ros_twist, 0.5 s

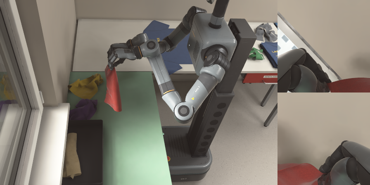R 587 -77 1086, 43 28 -86, 82 -52 24, 0, tips 14 41 123, 24 49 125, 6 53 126, -13 48 121. L 588 142 1228, 55 11 -83, -83 -3 -56, 0, tips 15 -41 123, 24 -49 124, 6 -49 125, -13 -48 121. Base. Camera 612 1204 2133, -11 -69 -72, -99 8 8

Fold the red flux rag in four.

right_twist: {linear: {x: 0.010, y: -0.008, z: 0.056}, angular: {x: -0.47, y: -0.01, z: 0.31}}
right_gripper: {position: 0.000}
right_thumb: {thumb_x: 0.000, thumb_y: 0.000, thumb_z: 0.000}
right_index: {index_x: 0.000, index_y: 0.000, index_z: 0.000}
right_middle: {middle_x: 0.000, middle_y: 0.000, middle_z: 0.000}
right_ring: {ring_x: 0.000, ring_y: 0.000, ring_z: 0.000}
left_twist: {linear: {x: 0.013, y: 0.035, z: -0.050}, angular: {x: 0.05, y: 0.11, z: -0.05}}
left_gripper: {position: 0.000}
left_thumb: {thumb_x: 0.000, thumb_y: 0.000, thumb_z: 0.000}
left_index: {index_x: 0.000, index_y: 0.000, index_z: 0.000}
left_middle: {middle_x: 0.000, middle_y: 0.000, middle_z: 0.000}
left_ring: {ring_x: 0.000, ring_y: 0.000, ring_z: 0.000}
cmd_vel: {linear: {x: 0.000, y: 0.000}, angular: {z: 0.000}}
